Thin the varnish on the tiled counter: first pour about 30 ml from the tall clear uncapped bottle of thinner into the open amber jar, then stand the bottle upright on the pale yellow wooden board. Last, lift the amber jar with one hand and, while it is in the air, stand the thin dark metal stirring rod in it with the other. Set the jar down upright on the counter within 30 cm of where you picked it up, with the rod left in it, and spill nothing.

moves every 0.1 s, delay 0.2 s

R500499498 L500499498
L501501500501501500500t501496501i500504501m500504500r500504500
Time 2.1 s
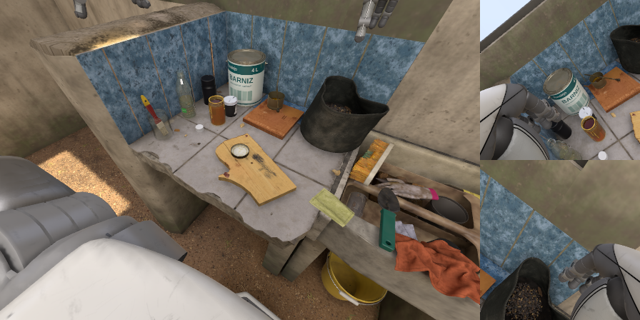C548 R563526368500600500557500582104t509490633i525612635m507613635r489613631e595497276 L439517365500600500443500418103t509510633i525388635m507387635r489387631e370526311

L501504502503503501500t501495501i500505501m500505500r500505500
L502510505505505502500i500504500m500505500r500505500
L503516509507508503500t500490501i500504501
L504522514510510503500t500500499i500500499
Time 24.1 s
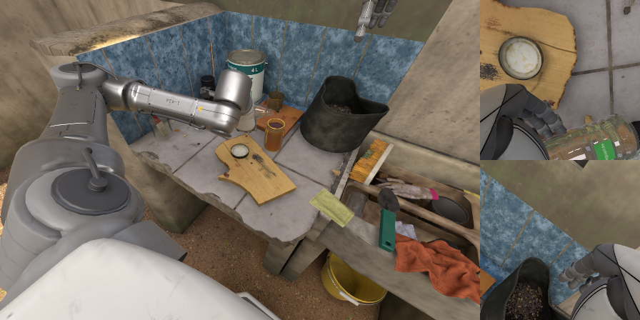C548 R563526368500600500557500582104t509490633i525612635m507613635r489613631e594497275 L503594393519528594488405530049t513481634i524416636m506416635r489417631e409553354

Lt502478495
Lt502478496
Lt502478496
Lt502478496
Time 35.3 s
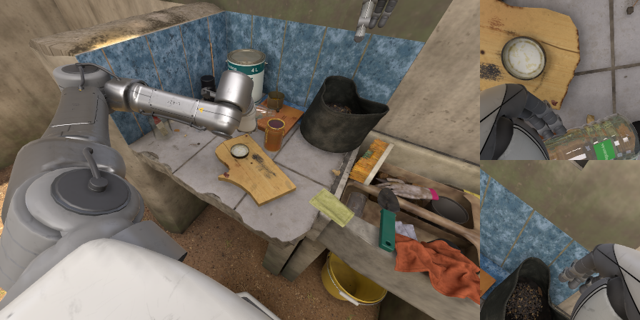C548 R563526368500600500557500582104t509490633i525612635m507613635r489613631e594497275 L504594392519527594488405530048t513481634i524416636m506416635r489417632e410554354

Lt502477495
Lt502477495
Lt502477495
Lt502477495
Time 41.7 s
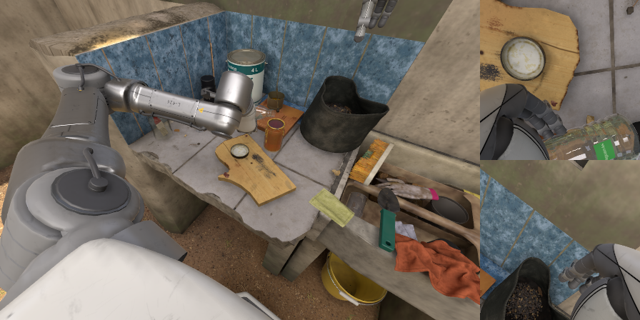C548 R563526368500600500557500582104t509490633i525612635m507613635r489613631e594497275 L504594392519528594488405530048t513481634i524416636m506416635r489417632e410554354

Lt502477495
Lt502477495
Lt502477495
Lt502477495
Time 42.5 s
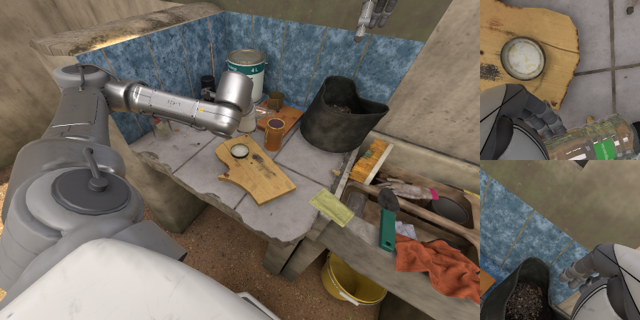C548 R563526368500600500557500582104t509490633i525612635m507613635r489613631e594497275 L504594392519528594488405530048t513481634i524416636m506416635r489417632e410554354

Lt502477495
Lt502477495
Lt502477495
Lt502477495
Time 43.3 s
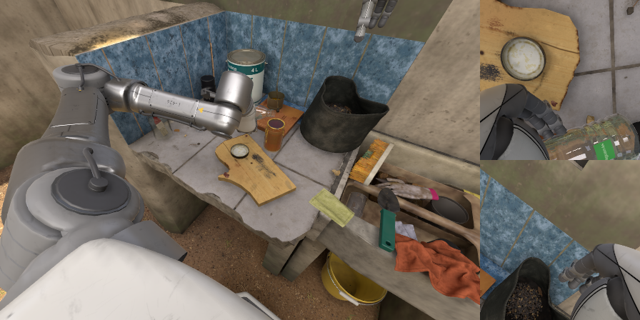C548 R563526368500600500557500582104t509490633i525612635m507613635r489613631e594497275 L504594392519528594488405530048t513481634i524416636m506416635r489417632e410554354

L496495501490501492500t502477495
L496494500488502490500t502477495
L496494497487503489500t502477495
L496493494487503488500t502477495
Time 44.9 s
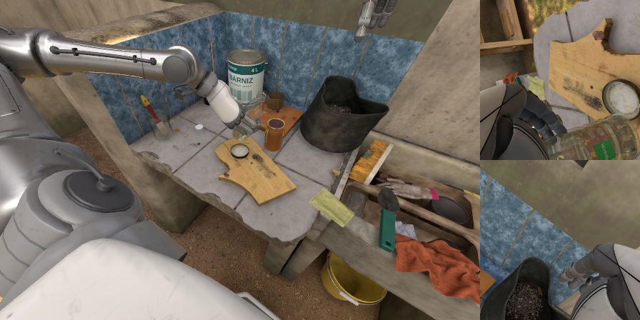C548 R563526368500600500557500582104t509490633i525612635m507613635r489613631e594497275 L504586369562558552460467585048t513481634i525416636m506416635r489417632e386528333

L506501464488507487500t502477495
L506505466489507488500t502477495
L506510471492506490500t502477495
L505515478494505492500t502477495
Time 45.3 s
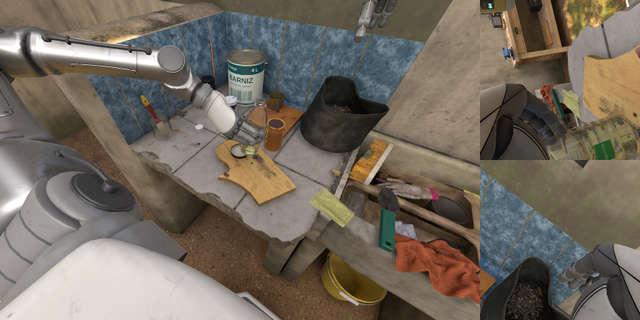C548 R563526368500600500557500582104t509490633i525612635m507613635r489613631e594497275 L507586355577553537464489592048t513481634i525416636m506416635r489417632e385526331

L503518485495503495500t502477495
L501517491t502477495e498524504
L500513495t502477495e499522503
L499508497500501500500t502477495e498516501
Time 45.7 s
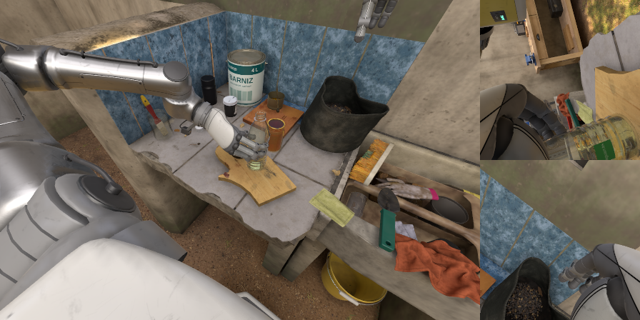C548 R563526368500600500557500582104t509490633i525612635m507613635r489613631e594497275 L509591348583548529468499595048t513481634i525416636m507416635r489417632e384533332

L500503498t502477495
Lt502477495
Lt502477495
Lt502477495
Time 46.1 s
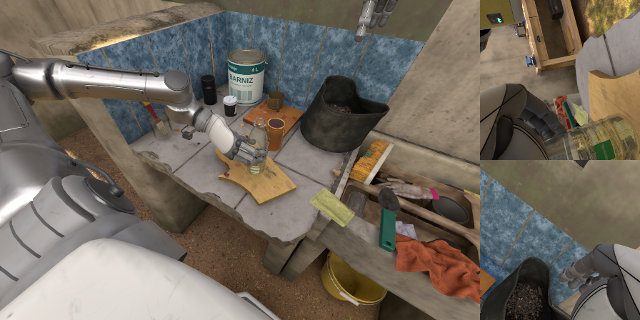C549 R561527365500600500556500583104t509490633i525612635m507613635r489613631e593498272 L507596343583547528468500595048t513481634i525416636m507416635r489417632e382539328

Lt502477495
Lt502477495
Lt502477495
Lt502477495
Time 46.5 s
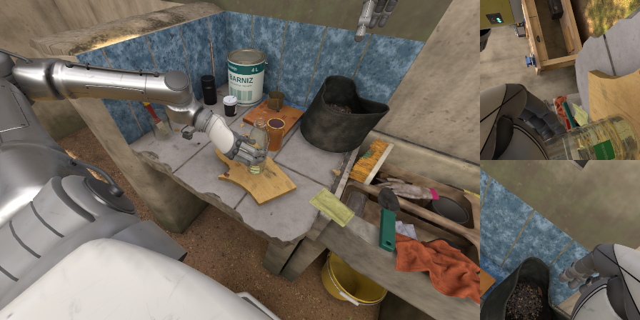C549 R561527365500600500556500583104t509490633i525612635m507613635r489613631e593498273 L507596343583548528468500595048t513481634i525416636m507416635r489417632e382539328

Lt502477495
Lt502477495
Lt502477495
Lt502477495
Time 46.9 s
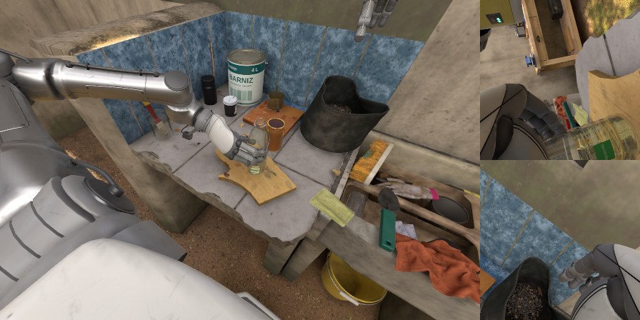C549 R561527365500600500556500583104t509490633i525612635m507613635r489613631e593498273 L507596343583548528468500595048t513481634i525416636m507416635r489417632e382539328

Lt502477495
Lt502477496
Lt502477496
Lt502477495
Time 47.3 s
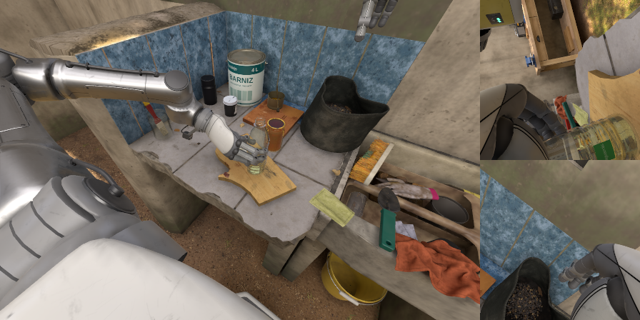C549 R561527365500600500556500583104t509490633i525612635m507613635r489613631e593498273 L507596343583548528468500595048t513481634i525416636m507416635r489417632e382539328

Lt502477495
Lt502477495
Lt502477495
Lt502477495
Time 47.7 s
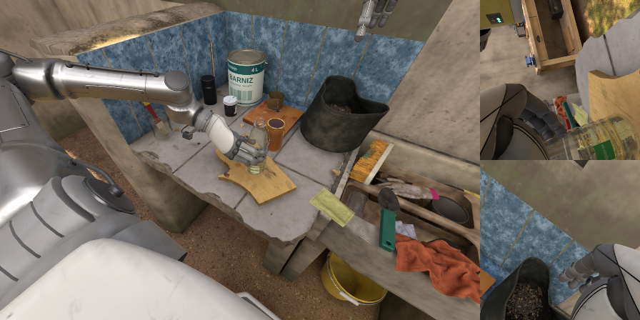C549 R561527365500600500556500583104t509490633i525612635m507613635r489613631e593498273 L507596343583548528468500595048t513481634i525416636m507416635r489417632e382539328

Lt502477495
Lt502477495
Lt502477495
Lt502477495
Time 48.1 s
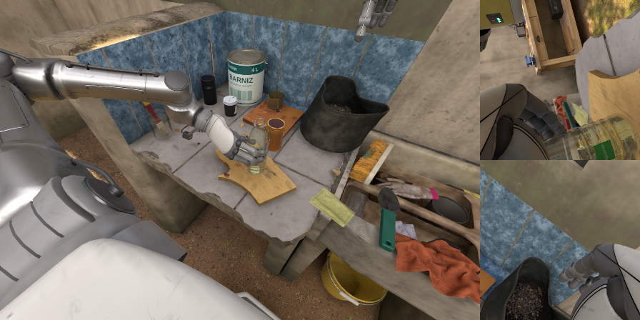C549 R561527365500600500556500583104t509490633i525612635m507613635r489613631e593498273 L507596343583548528468500595048t513481634i525416636m507416635r489417632e382539328

Lt502477495
Lt502477495
Lt502477495
Lt502477495
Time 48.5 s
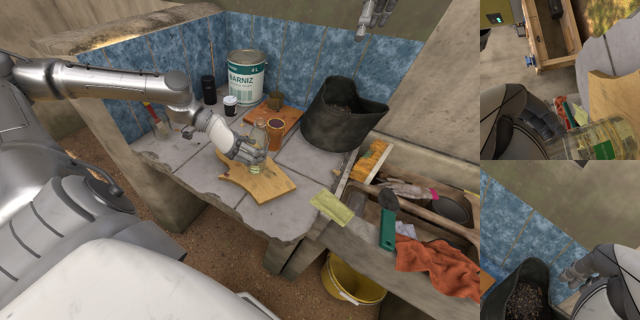C549 R561527365500600500556500583104t509490633i525612635m507613635r489613631e593498273 L507596343583548528468500595048t513481634i525416636m507416635r489417632e382539328

Lt502477495
Lt502477495
Lt502477495
Lt502477495
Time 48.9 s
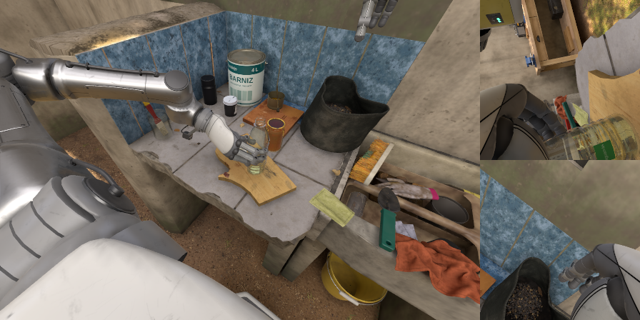C549 R561527365500600500556500583104t509490633i525612635m507613635r489613631e593498273 L507596343583548528468500595048t513481634i525416636m507416635r489417632e382539328

Lt502477495
Lt502477495
Lt502477495
L500500499t502480496i499513498m500505499
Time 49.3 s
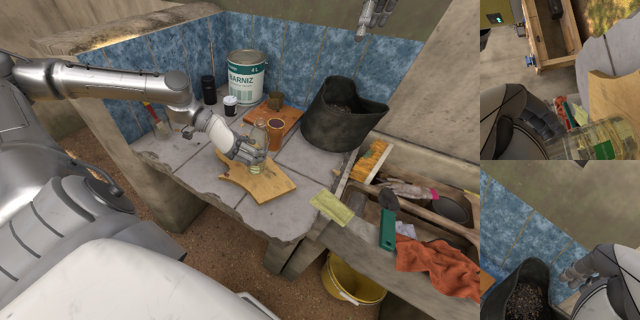C549 R561527365500600500556500583104t509490633i525612635m507613635r489613631e593498273 L507596343583548528468500595048t513481634i525416636m507416635r489417632e382539328

Lt501492499i500505500m500502500r500501500
Lt500501500i500499500m500499500r500499500
hold
Lr500499500
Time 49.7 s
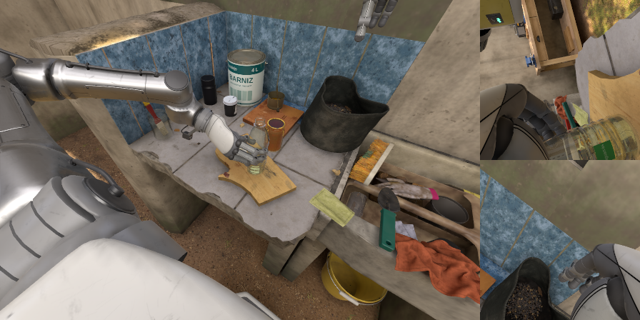C549 R561527365500600500556500583104t509490633i525612635m507613635r489613631e593498273 L507596343583547528468500595049t513482634i525416636m507416635r489417632e382540328

Lt500499500i500499500m500499500r500499500
Lt500501500i500498500m500498500r500498500
Lt499505500i500495500m500494500r500493500
Lt499509500i500491500m500490500r500490499
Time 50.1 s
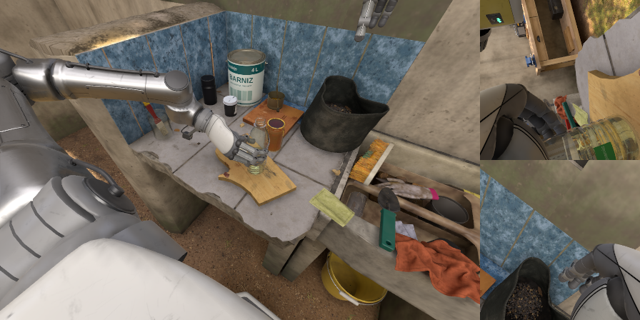C549 R561527365500600500556500583104t509490633i525612635m507613635r489613631e593498273 L507597343583548528468500595055t513485634i525413636m506413635r489415632e382540328

Lt498511500i500489500m500489500r500489499
Lt499510500i500490500m500490500r500490500
Lt499505500i500496500m500496500r500495500
Lt500503500i500499500r500497500
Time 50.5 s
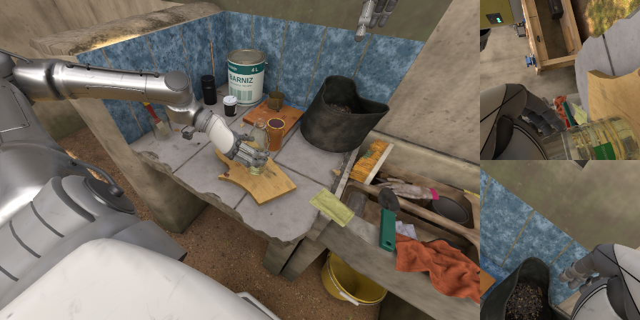C549 R561527365500600500556500583104t509490633i525612635m507613635r489613631e593498273 L507597343583548528468500595076t511495634i525402636m507402635r489403631e382540328

L498497498t499504500i500496500m500497500r500496500
L494495496t499506500i500494500m500494500r500494500
L489493495r500495500e493493491
L484491493e491489487
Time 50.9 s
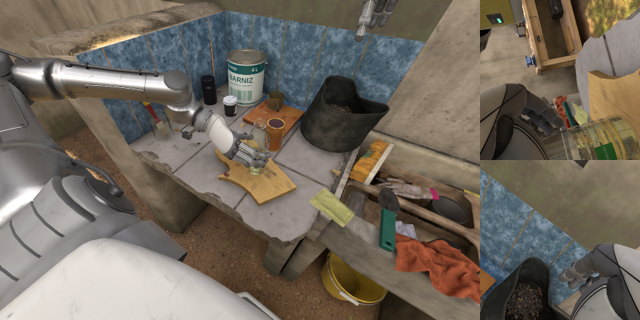C549 R561527365500600500556500583104t509490633i525612635m507613635r489613631e593498272 L507596343583547528468500595088t510501634i525397636m507397635r489397631e382539328

L483490493e490485485
L484490493e492487486
L486491494e490496486
L486491494e488503485
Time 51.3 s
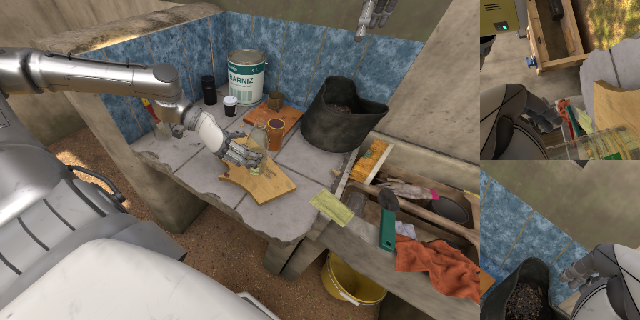C548 R563526368500600500557500582104t509490633i525612635m507613635r489613631e594497275 L502592345583548528468500595095t510505634i525394636m507393635r488393631e380532327

L483490493e483511480
L482489492e479518477
L485490493e484520482
L491492495e490515489
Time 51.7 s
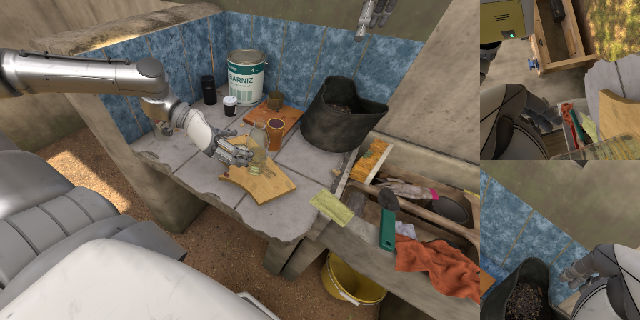C549 R561527365500600500556500583104t509490633i525612635m507613635r489613631e593498273 L494589339583548528468500595095t510505634i525394636m507393635r488393631e373533315

L496496497
hold
hold
hold
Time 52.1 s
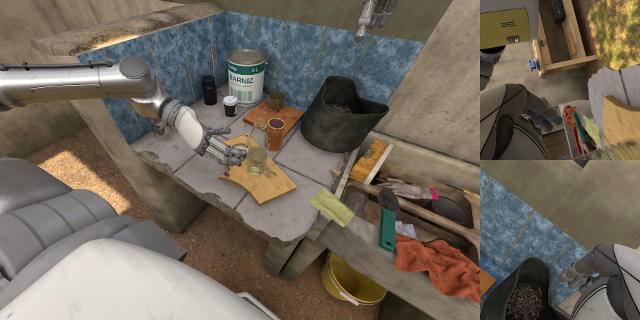C548 R563526368500600500557500582104t509490633i525612635m507613635r489613631e595497276 L493586341584548527469500595095t510505634i525394636m507393635r488393631e370538315

hold
Li499499500m499508499r500502500
Lt500502499i496497499m498535490r499524498
Lt499504499i493495499m499549471r499554478
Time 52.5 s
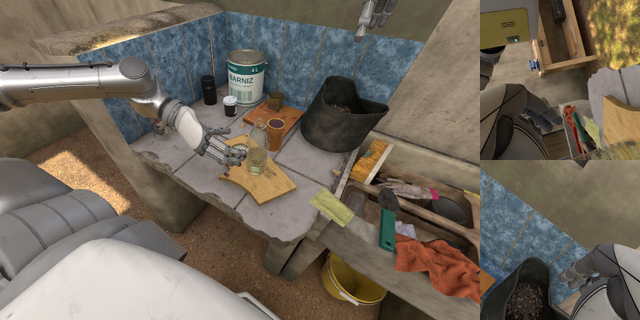C548 R563526368500600500557500582104t509490633i525612635m507613635r489613631e594497276 L493586341584548527469500595095t510505634i525393636m507394635r488393631e370538314

Lt499505499i493496499m501544456r500557451
Lm502522461r502533447
Lm501508477r502509466
Lm500502490r501500488
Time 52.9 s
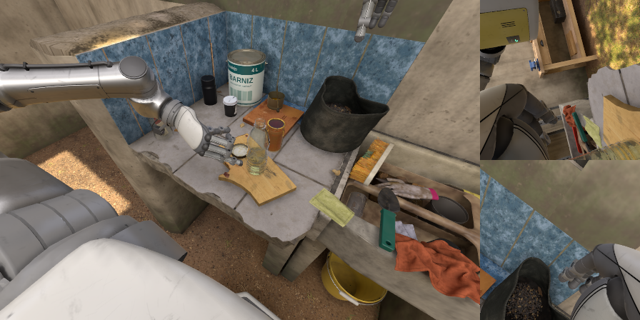C548 R563526368500600500557500582104t509490633i525612635m507613635r489613631e594497275 L493586341584548527469500595076t509509633i518388635m505445605r488448606e370538314

Lm500501496r500500496
Rt500502501i500498501m500498500r500498500 L500498499t501496501i500502501
Rt501505501i500495501m500495500r500495500 L500496504499498501500t501493501i500505501
Ri500496500m500495500r500495500 L500492510497496502500t502491501i500508501e503499504
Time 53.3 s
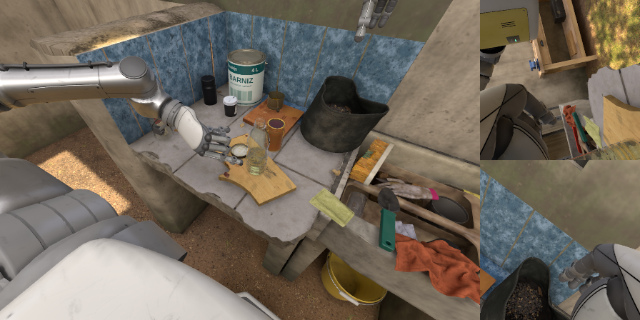C548 R563526368500600500557500582104t509490633i525612635m507613635r489613631e594497276 L493586341584548527469500595073t509510633i516388634m506453581r489457572e370538314

L499488519494494504500t502490500i500509500e503503506
Ri500503498 L499483527492492506500t502491500i500510500e506503510
Ri500504498m500499500 L499479535490490507500t502491498i500510498e510497514
Ri500508498 L499477540489489508500t502491494i500510494e512495517
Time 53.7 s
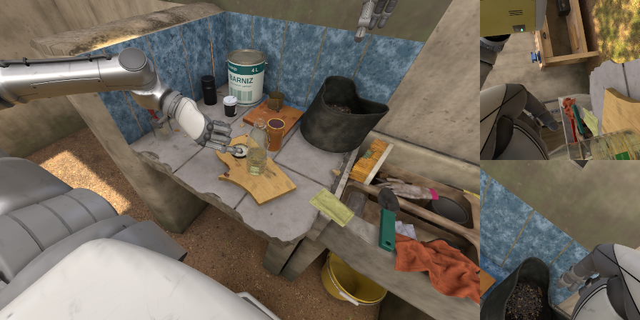C548 R563526368500600500557500582094t509495634i524603637m506608635r489608631e594497276 L492583348580553530463505593055t511498634i516399636m507453581r489457571e370539315

Rt500508501i500504499m500497500 L500476542489488508500t503491491i500510491e515491519
R500500498t500500499i501506498m500499500 L502479540489488508500t502491490i500509490e518487521
R499503496502500502500t500499499i500500499m500501500 L506484535489488508500t502491494i500509494e519493523
R498506495503500503500 L510489532490489508500t502491497i501509498e518507525
